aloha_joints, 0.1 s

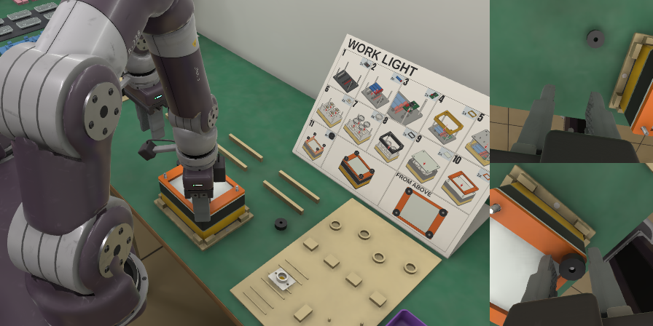R joints -27 14 37 114 1 14 65, 317 -55 895, 1 1 -100, -62 -78 -1, 35. L joints -2 11 34 114 0 20 2, 359 180 921, 0 0 -100, 1 -100 0, 34. Torso joints 721. Base. Camera -6 -555 1543, 48 56 -67, 76 -65 0
[-0.030, 0.200, 0.591, 1.989, 0.004, 0.357, 0.038, 0.36, -0.478, 0.246, 0.638, 1.998, 0.017, 0.246, 1.131, 0.37, 0.721, 0.000, 0.000, 0.000]

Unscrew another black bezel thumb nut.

[-0.030, 0.200, 0.591, 1.990, 0.004, 0.356, 0.038, 0.36, -0.480, 0.248, 0.633, 2.000, 0.009, 0.249, 1.673, 0.37, 0.721, 0.000, 0.000, 0.000]
